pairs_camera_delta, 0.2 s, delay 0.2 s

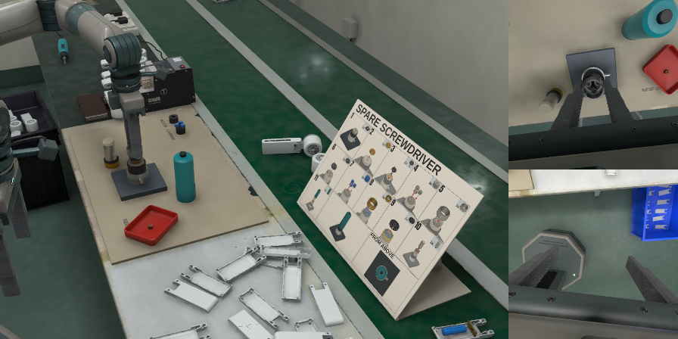R -388 145 961, -1 83 56, 19 55 -81, 128. L -300 -55 1467, -1 83 56, 40 52 -76, 39. Base. Camera 897, 0 -83 -56

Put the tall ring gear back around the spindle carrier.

R: position x=+0 y=+0 z=+0 rotation rx=-0.1 ry=+0.0 rz=+0.0 | L: position x=+0 y=+5 z=+3 rotation rx=+0.0 ry=+0.1 rz=-0.1 grip=-10 | base forward=+0 left=+0 turn_left=+0.0
